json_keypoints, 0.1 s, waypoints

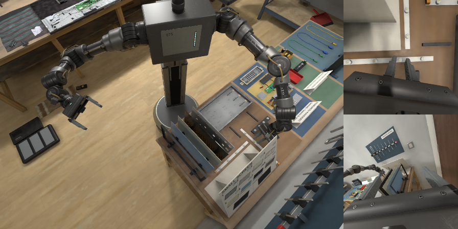R 476 -496 424, 67 74 -7, 71 -67 -23, 110. L 652 385 57, 8 -36 -93, -97 -24 0, 23. Base. Camera 881 -182 1121, -44 6 -90, 20 98 -3
{"right": {"points": [395.0, -584.3, 432.5, 429.8, -452.5, 439.2, 521.7, -539.4, 409.1]}, "left": {"points": [642.2, 428.6, 168.4, 631.4, 379.8, 57.2, 673.2, 390.0, 57.0]}, "base": [0.0, 0.0, 0.000]}

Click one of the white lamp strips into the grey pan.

{"right": {"points": [395.3, -584.6, 431.5, 430.1, -452.8, 438.2, 522.1, -539.7, 408.1]}, "left": {"points": [644.8, 423.6, 142.5, 634.5, 375.1, 31.0, 676.3, 385.2, 31.1]}}
